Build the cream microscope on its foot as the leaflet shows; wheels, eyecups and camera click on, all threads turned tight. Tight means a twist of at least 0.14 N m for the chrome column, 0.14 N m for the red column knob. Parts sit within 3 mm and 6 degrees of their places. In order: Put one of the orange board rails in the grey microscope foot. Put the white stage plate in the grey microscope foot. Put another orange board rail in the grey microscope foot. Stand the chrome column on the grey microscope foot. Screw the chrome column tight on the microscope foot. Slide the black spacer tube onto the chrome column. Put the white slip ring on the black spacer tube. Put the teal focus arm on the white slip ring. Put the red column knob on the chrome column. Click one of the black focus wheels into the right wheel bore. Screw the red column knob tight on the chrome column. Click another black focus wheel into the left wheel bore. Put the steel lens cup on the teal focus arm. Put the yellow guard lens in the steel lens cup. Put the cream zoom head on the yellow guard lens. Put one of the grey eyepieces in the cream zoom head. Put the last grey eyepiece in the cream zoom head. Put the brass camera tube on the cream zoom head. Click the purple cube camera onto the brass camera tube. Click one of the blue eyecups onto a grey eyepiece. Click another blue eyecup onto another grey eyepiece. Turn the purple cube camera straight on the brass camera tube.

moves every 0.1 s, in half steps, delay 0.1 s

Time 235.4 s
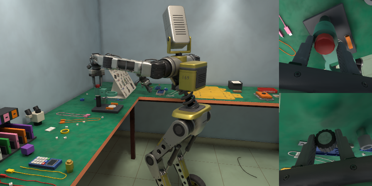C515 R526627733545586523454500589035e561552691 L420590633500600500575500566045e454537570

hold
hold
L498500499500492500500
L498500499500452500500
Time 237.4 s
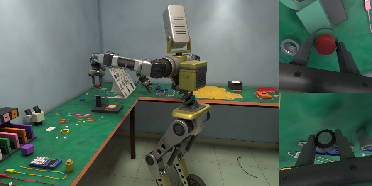C515 R525627733545586523454500589035e561552691 L420590633500600500435500424045e455534570

L500502500500382500500
L500500500500382500500
L500500500500382500500e502494501
L500500500500382500500
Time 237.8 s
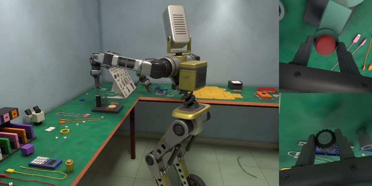C515 R525627733545586523454500589035e561552691 L420590633500600500517500401045e455533571

L500498500500382500500
L500500500500382500500e503492499
L500500500500390500487
L502498501500430500500
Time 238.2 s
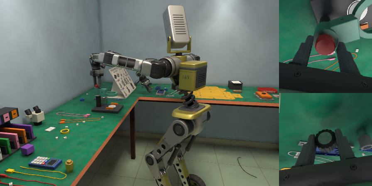C515 R525627733545586523454500589035e561552691 L419590633500600500586500449045e455532571

L500500500
hold
hold
L500500500500500500496
L500500500500508500500
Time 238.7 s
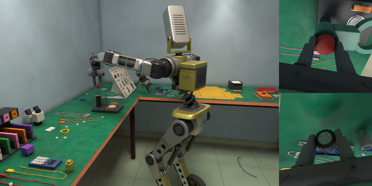C515 R525627733545586523454500589035e561552691 L419590633500600500595500468035e455532571

L500500500500548500500
L500500500500592500500
L500500500500614500500e499504497
L500500500502618501500
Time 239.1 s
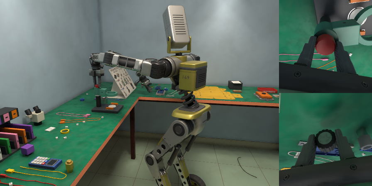C515 R525627733545586523454500589035e561552691 L419590633500600500571500430035e455533571

L500500500502618501500
L500500500500618500500e500502500
L500500500500618500500
L500500500500618500500
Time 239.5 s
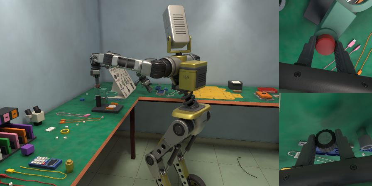C515 R525627733545586523454500589035e561552691 L420590633500600500492500400035e455534570

L500500500500618500500e499502497
L500500500500618500500
L500500500501618498500
L500500500501618498500e499502502
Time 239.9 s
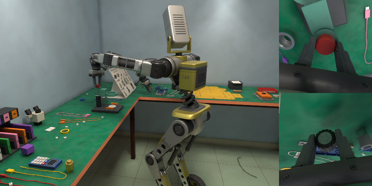C515 R525627733545586523454500589035e561552691 L419590633500600500418499442035e455535570

L502500501500618500500
L502500501500618500500
L502500501501618498500
L502500501500618500500e498502503
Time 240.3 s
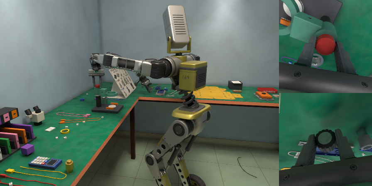C515 R525627733545586523454500589035e561552691 L419590633500600500403500525035e454536570

L502500501500618500500
L502500501500618500500
L502500501500618500500e499500502
L502500501498618499500
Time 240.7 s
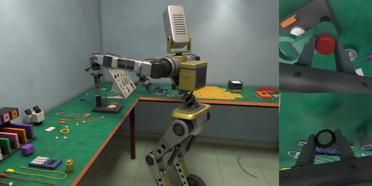C515 R525627733545586523454500589035e561552691 L419590633500600500457499590035e454536570

L502500501498618499500
L502500501500618500500
L503500499500618500500e498500499
L503500499498612499500
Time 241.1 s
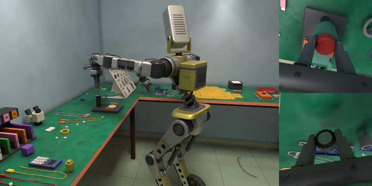C515 R525627733545586523454500589035e561552691 L419590633500600500541500591035e454537570

L503500499498570499500
L503500499500526500500
hold
hold
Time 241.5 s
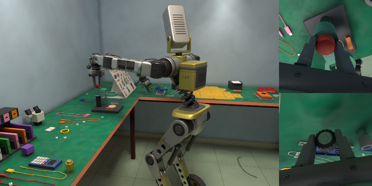C515 R525627733545586523454500589035e561552691 L419590633500600500575500566035e454537570

L502500501498500499510
hold
hold
hold
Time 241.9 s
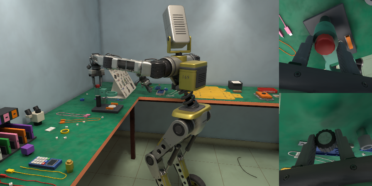C515 R525627733545586523454500589035e561552691 L420590633500600500575500566045e454537570

hold
hold
L498500499500492500500
L498500499500450500500
L500500500500408500500e502494497
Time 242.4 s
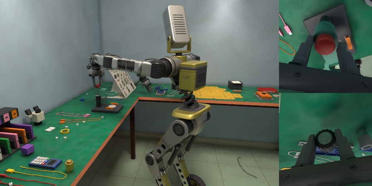C515 R525627733545586523454500589035e561552691 L419590633500600500565500576045e454537570

L500500500500386500500
L500500500500382500500
L500502500500382500500
L501500498500382500500e499492497
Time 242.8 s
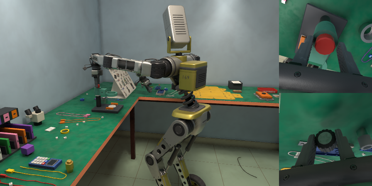C515 R525627733545586523454500589035e561552691 L419590633500600500485500599045e454537570

L501500498500382500500
L500500500500382500500
L499500502500382500500
L500500500500382500500e500492504
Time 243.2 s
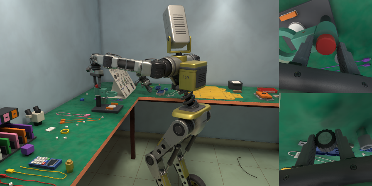C515 R525627733545586523454500589035e561552691 L419590633500600500415500552045e454536570

L500500500500382500500
L500498500500382500500
L500500500498382499500
L500500500498382499500e504492505
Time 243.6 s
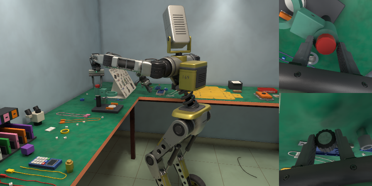C515 R525627733545586523454500589035e561552691 L419590633500600500405500468045e455535570

L500500500500382500500
L500500500500382500500
L500500500500382500500
L500500500500382500500e501494498
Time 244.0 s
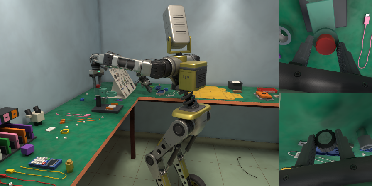C515 R525627733545586523454500589035e561552691 L419590633500600500464500407045e455535571

L500500500500384500500
L500500500500384500500
L502500501500382500500e502492501
L500500500500382500500
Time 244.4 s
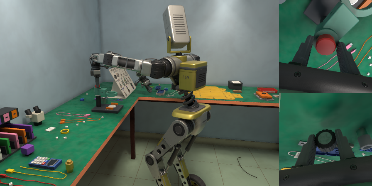C515 R525627733545586523454500589035e561552691 L419590633500600500548500412045e455533571

L500498500500382500500
L500500500500390500486e502492501
L500500500500430500500
L500500500500474500500
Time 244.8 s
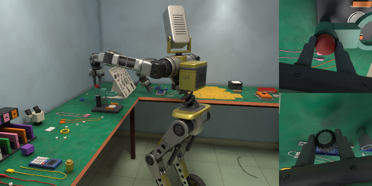C515 R525627733545586523454500589035e561552691 L419590633500600500594500466035e455532571

hold
hold
hold
L500500500500508500500
L500500500500548500500
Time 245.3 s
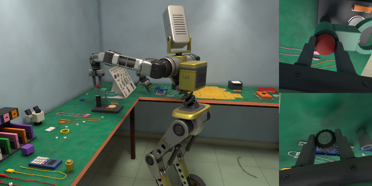C515 R525627733545586523454500589035e561552691 L419590633500600500594500466035e455532571

L500500500500592500500
L500500500500614500500
L500500500500618500500e500500500
L500500500500618500500
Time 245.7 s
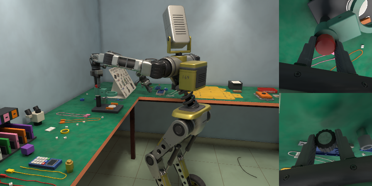C515 R525627733545586523454500589035e561552691 L419590633500600500545500411035e455533571

L500500500500618500500
L500500500500618500500
L500500500500618500500e500502496
L500500500500618500500
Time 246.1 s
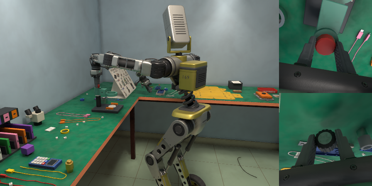C515 R525627733545586523454500589035e561552691 L419590633500600500460500408035e455534570

L500500500500618500500
L500500500501618498500e500502500
L502500501501618498500
L502500501500618500500
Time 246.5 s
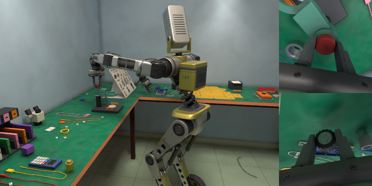C515 R525627733545586523454500589035e561552691 L419590633500600500404500471035e455535570

L502500501500618500500
L502500501501618498500e500500500
L502500501501618498500
L502500501500618500500
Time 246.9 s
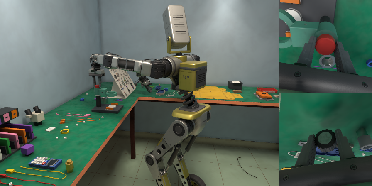C515 R525627733545586523454500589035e561552691 L419590633500600500416500555035e454536570

L502500501500618500500
L502500501500618500500e499500502
L502500501498618499500
L502500501498618499500
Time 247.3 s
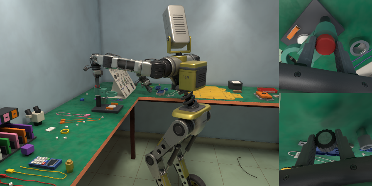C515 R525627733545586523454500589035e561552691 L419591633500600500488500599035e454536570

L502500501500618500500
L500500500500620500500e499500502
L500500500500612500500
L499500502500572500500
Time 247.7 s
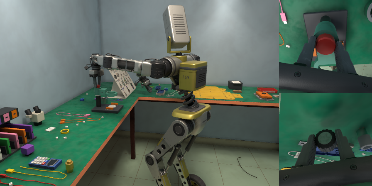C515 R525627733545586523454500589035e561552691 L420591633500600500566500575036e454537570

L500500500500530500500
L502500501
hold
L502500501500500500510
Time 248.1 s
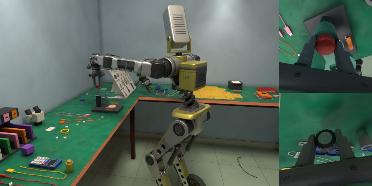C515 R525627733545586523454500589035e561552691 L419591633500600500575500566035e454537570

hold
L500500500
hold
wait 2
R500496500 L500496500
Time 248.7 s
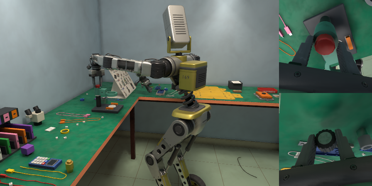C515 R525627733545586523454500589035e561552691 L420591633500600500575500566045e454537570

R500474500 L500480500
R500450500 L504460498
R500430500e515452511 L520444481500490500500
R501424498e515446506 L538436462500478500500
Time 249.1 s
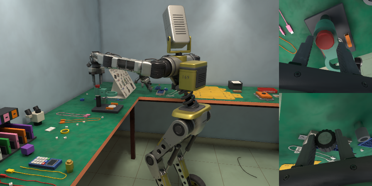C515 R525618733544587523454500589035e563546693 L421583632500600500573500568045e454534568

R500432500 L557440445501468498500e487464419
R500452500 L568452438501462498500e490470413
R500476500 L563466444498466499500
R500492500 L546476457498474499500
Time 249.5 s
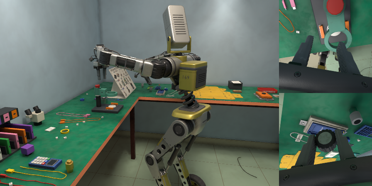C515 R526607733545586523454500589035e565540693 L434572620500600500554500584045e452528551

L525486477
hold
hold
hold
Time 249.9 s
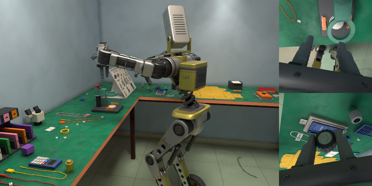C515 R525607733545586523454500589035e565540693 L437571617500600500549500587045e452527547

L500502500500498500500
hold
L500500500500500500500 B502500497
B504500491
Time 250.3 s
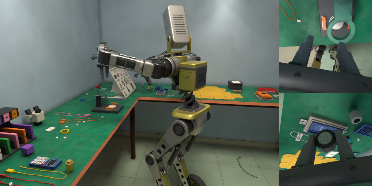C515 R526607733545586523454500589035e565540694 L437571617500600500549500587045e451527548

B506500483
B508500476
R502500501 B511500469
R502500501 B513499463
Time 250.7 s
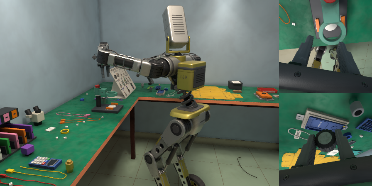C515 R534607738546586520460500592035e570540696 L438571629500600500555500584045e447527558

B515499457
R502500501 L501500503 B517499452
B520499446
B521499440
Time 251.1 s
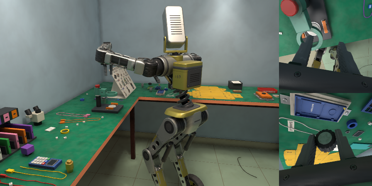C515 R552607747548586513474500596035e583540700 L441571653500600500566500575045e441527582

R502500501 B523499435
R503500499 B524499431
L502500501 B526498427
B527498424
